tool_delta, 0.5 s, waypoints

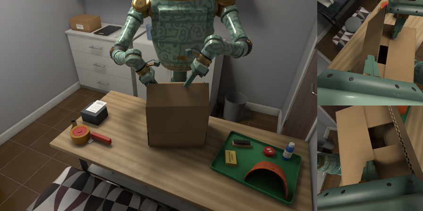R -11 628 988, 56 83 -1, -2 1 -100, 0. L 116 557 910, -54 83 -16, 1 19 98, 0. Base. Camera 919, -1 60 80, 100 2 0

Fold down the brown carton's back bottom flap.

R498501501500500500500 L492518514499500499500 B500500500
